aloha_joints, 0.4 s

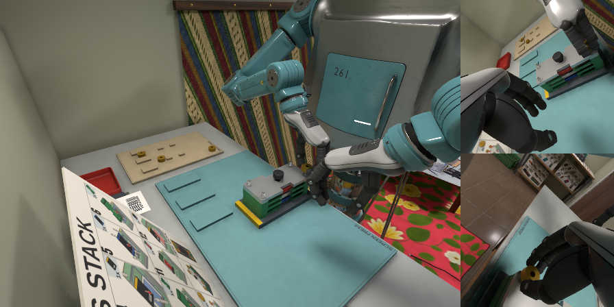R joints 47 22 -64 123 53 -79 -3, 313 28 111, -1 -2 -100, 9 100 -2, 18, tips 15 29 124, 24 63 125, 6 63 125. L joints 35 43 -27 120 73 -83 -23, 414 171 152, 0 0 -100, -34 94 0, 33, tips 15 -23 125, 24 -71 126, 7 -71 125. Torso joints 321. Base. Camera 752 323 443, -49 -70 -52, -82 57 0
[0.619, 0.748, -0.464, 2.092, 1.268, -1.456, -0.397, 0.34, 0.015, -0.023, 0.125, 0.024, -0.071, 0.126, 0.007, -0.071, 0.125, 0.822, 0.379, -1.111, 2.147, 0.929, -1.371, -0.052, 0.19, 0.015, 0.029, 0.124, 0.024, 0.063, 0.125, 0.006, 0.063, 0.125, 0.321, 0.000, 0.000, 0.000]

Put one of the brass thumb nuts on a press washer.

[0.618, 0.748, -0.464, 2.092, 1.268, -1.456, -0.397, 0.34, 0.015, -0.023, 0.125, 0.024, -0.072, 0.126, 0.007, -0.071, 0.125, 0.808, 0.384, -1.120, 2.135, 0.916, -1.353, -0.065, 0.04, 0.016, 0.041, 0.121, 0.023, 0.057, 0.123, 0.006, 0.058, 0.122, 0.321, 0.000, 0.000, 0.000]
